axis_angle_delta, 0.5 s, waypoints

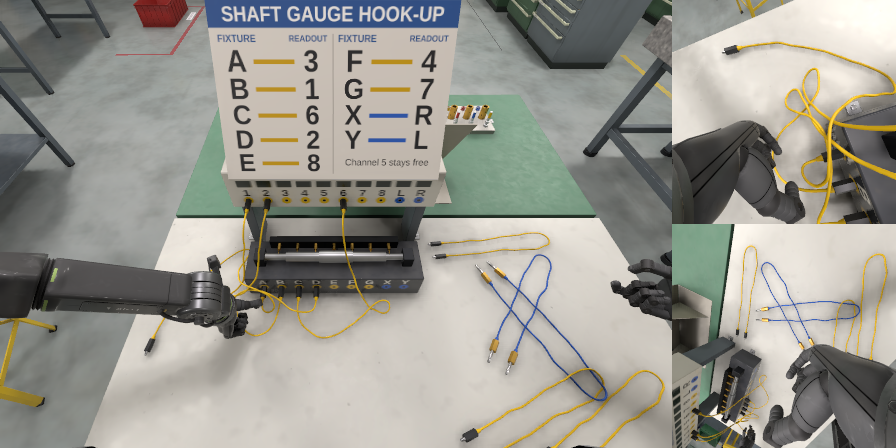R 357 -440 314, 36 92 -15, 1 -17 -99, 24, tips 13 14 90, 13 64 91, 5 37 62, -8 34 55, -18 33 50. L 398 184 70, 34 -63 -70, 23 -67 71, 24, tips 13 -14 91, 13 -64 91, 5 -37 62, -8 -34 55, -18 -33 48. Base. Head 0 53. Camera 126 -1 752, 61 0 -80, 0 -100 0

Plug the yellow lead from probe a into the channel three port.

right position: 0.1 0.0 0.0; rotation: -0.60 0.79 -0.13 0.1; gripper: 2.4; thumb: 0.0 -0.1 0.1; middle: 0.0 0.0 0.0; ring: 0.0 0.0 0.0; little: 0.1 0.0 -0.1
left position: -4.4 5.6 10.2; rotation: 0.24 0.03 0.97 36.3; gripper: 2.4; thumb: 0.0 0.0 0.0; index: 0.0 0.0 0.0; middle: 0.0 0.0 0.0; ring: 0.0 0.0 0.0; little: 0.0 0.0 0.1
base: 0.0 0.0 0.0
